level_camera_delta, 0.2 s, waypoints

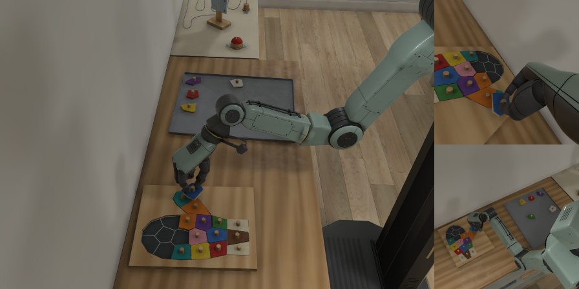R -65 976 830, -2 100 -1, -89 -2 -45, 1, tips 19 41 148, 21 70 150, 8 52 85, -13 49 76. Base. Camera 1046, 1 70 72, 100 -1 0

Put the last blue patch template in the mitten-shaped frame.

R479500445499486501499t500501500i500499500m500500501r500500500 B500500500
